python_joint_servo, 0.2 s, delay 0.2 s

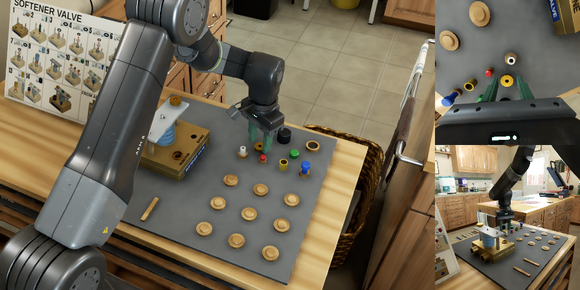R joints 3 59 68 0 53 22, 659 -96 868, 0 0 -100, 42 91 0, 41. Torso joints 508. Base. Camera -120 -365 1677, 63 32 -71, 44 -90 -1
arm.servo_j([0.052, 1.037, 1.182, 0.002, 0.919, 0.383])
arm.gripper.move(0.041)
torso.move(0.508)
base.move(0.000, 0.000, 0.000)

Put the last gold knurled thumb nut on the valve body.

arm.servo_j([0.052, 1.056, 1.183, 0.002, 0.900, 0.374])
